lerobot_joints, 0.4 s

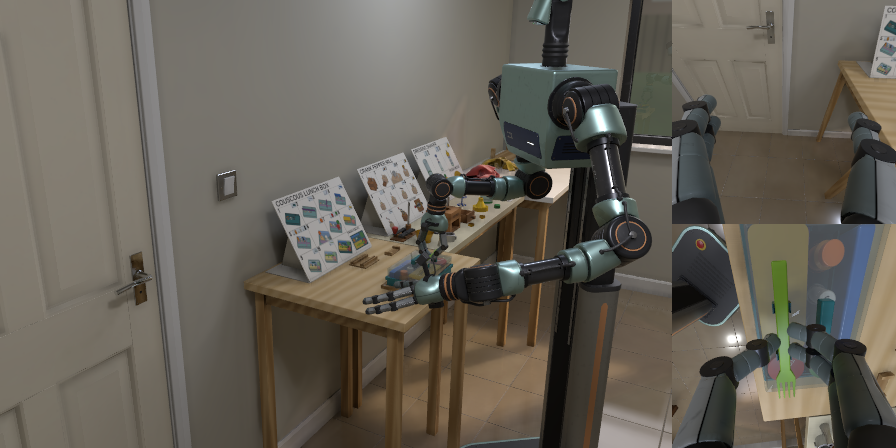R joints -27 5 122 1 -92 42, 286 -266 952, 6 -6 -100, 77 -64 8, 6, tips 0 -12 145, 12 11 146, -12 11 146. L joints -6 36 88 105 -39 9, 560 313 1082, 75 -58 -32, -62 -78 -4, 126, tips 0 75 145, 12 -74 147, -12 -74 147. Torso joints 934. Base. Camera 837 1584 1661, -12 -95 -30, -99 13 -1
{"right_j1.pos": -26.5, "right_j2.pos": 4.9, "right_j3.pos": 122.4, "right_j4.pos": 0.9, "right_j5.pos": -92.4, "right_j6.pos": 42.2, "right_grip.pos": 5, "right_thumb_x.pos": 0.0, "right_thumb_y.pos": -12.0, "right_thumb_z.pos": 144.8, "right_index_x.pos": 11.5, "right_index_y.pos": 10.9, "right_index_z.pos": 146.1, "right_middle_x.pos": -11.5, "right_middle_y.pos": 10.9, "right_middle_z.pos": 146.1, "left_j1.pos": -5.8, "left_j2.pos": 35.6, "left_j3.pos": 88.3, "left_j4.pos": 105.0, "left_j5.pos": -39.2, "left_j6.pos": 9.5, "left_grip.pos": 100, "left_thumb_x.pos": 0.0, "left_thumb_y.pos": 75.1, "left_thumb_z.pos": 145.4, "left_index_x.pos": 11.5, "left_index_y.pos": -74.1, "left_index_z.pos": 146.5, "left_middle_x.pos": -11.5, "left_middle_y.pos": -74.1, "left_middle_z.pos": 146.5, "t1.pos": 934.1, "forward.pos": 0.0, "left.pos": 0.0, "turn_left.pos": 0.0}

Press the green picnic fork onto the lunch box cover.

{"right_j1.pos": -26.7, "right_j2.pos": 5.2, "right_j3.pos": 120.4, "right_j4.pos": 1.5, "right_j5.pos": -90.0, "right_j6.pos": 42.9, "right_grip.pos": 0, "right_thumb_x.pos": 0.0, "right_thumb_y.pos": 13.0, "right_thumb_z.pos": 131.0, "right_index_x.pos": 11.5, "right_index_y.pos": -7.4, "right_index_z.pos": 137.2, "right_middle_x.pos": -11.5, "right_middle_y.pos": -7.5, "right_middle_z.pos": 137.2, "left_j1.pos": -5.8, "left_j2.pos": 35.6, "left_j3.pos": 88.3, "left_j4.pos": 105.0, "left_j5.pos": -39.2, "left_j6.pos": 9.5, "left_grip.pos": 100, "left_thumb_x.pos": 0.0, "left_thumb_y.pos": 75.2, "left_thumb_z.pos": 145.4, "left_index_x.pos": 11.5, "left_index_y.pos": -74.1, "left_index_z.pos": 146.5, "left_middle_x.pos": -11.5, "left_middle_y.pos": -74.1, "left_middle_z.pos": 146.5, "t1.pos": 934.1, "forward.pos": 0.0, "left.pos": 0.0, "turn_left.pos": 0.0}
